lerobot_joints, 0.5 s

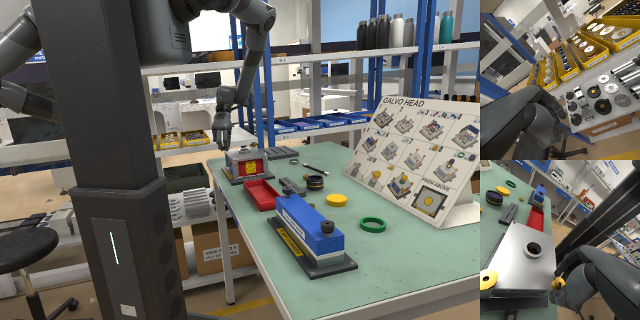R joints 81 30 -127 72 -43 66 28, 399 -101 107, 0 0 -100, -100 -4 0, 27, tips 17 25 123, 25 68 125, 6 69 125, -13 40 66. L joints -39 49 -24 121 -19 -59 96, 301 376 88, 0 -1 -100, -71 -70 1, 12, tips 16 -32 123, 25 -61 124, 6 -61 125, -13 -40 67. Torso joints 861. Base. Camera -687 -522 377, 91 31 -28, 30 -95 -8
{"right_j1.pos": 81.3, "right_j2.pos": 30.1, "right_j3.pos": -127.1, "right_j4.pos": 72.0, "right_j5.pos": -42.6, "right_j6.pos": 65.7, "right_j7.pos": 28.2, "right_grip.pos": 28, "right_thumb_x.pos": 16.7, "right_thumb_y.pos": 25.1, "right_thumb_z.pos": 123.4, "right_index_x.pos": 25.5, "right_index_y.pos": 68.3, "right_index_z.pos": 124.7, "right_middle_x.pos": 5.6, "right_middle_y.pos": 68.6, "right_middle_z.pos": 124.6, "right_ring_x.pos": -13.1, "right_ring_y.pos": 40.3, "right_ring_z.pos": 66.2, "left_j1.pos": -39.3, "left_j2.pos": 49.4, "left_j3.pos": -23.7, "left_j4.pos": 120.5, "left_j5.pos": -18.9, "left_j6.pos": -58.9, "left_j7.pos": 96.3, "left_grip.pos": 13, "left_thumb_x.pos": 16.4, "left_thumb_y.pos": -32.2, "left_thumb_z.pos": 123.2, "left_index_x.pos": 24.8, "left_index_y.pos": -61.1, "left_index_z.pos": 124.1, "left_middle_x.pos": 5.6, "left_middle_y.pos": -61.0, "left_middle_z.pos": 124.5, "left_ring_x.pos": -13.1, "left_ring_y.pos": -39.8, "left_ring_z.pos": 66.5, "t1.pos": 860.7, "forward.pos": 0.0, "left.pos": 0.0, "turn_left.pos": 0.0}

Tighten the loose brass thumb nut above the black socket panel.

{"right_j1.pos": 81.2, "right_j2.pos": 28.1, "right_j3.pos": -126.0, "right_j4.pos": 70.5, "right_j5.pos": -46.8, "right_j6.pos": 69.0, "right_j7.pos": 24.8, "right_grip.pos": 28, "right_thumb_x.pos": 16.6, "right_thumb_y.pos": 24.9, "right_thumb_z.pos": 123.4, "right_index_x.pos": 25.3, "right_index_y.pos": 68.0, "right_index_z.pos": 124.7, "right_middle_x.pos": 5.6, "right_middle_y.pos": 68.6, "right_middle_z.pos": 124.5, "right_ring_x.pos": -13.2, "right_ring_y.pos": 40.6, "right_ring_z.pos": 66.2, "left_j1.pos": -39.3, "left_j2.pos": 49.4, "left_j3.pos": -23.7, "left_j4.pos": 120.4, "left_j5.pos": -18.9, "left_j6.pos": -58.8, "left_j7.pos": 96.3, "left_grip.pos": 13, "left_thumb_x.pos": 16.4, "left_thumb_y.pos": -32.3, "left_thumb_z.pos": 123.2, "left_index_x.pos": 24.6, "left_index_y.pos": -61.2, "left_index_z.pos": 124.1, "left_middle_x.pos": 5.6, "left_middle_y.pos": -61.1, "left_middle_z.pos": 124.5, "left_ring_x.pos": -13.2, "left_ring_y.pos": -39.8, "left_ring_z.pos": 66.6, "t1.pos": 860.9, "forward.pos": 0.0, "left.pos": 0.0, "turn_left.pos": 0.0}
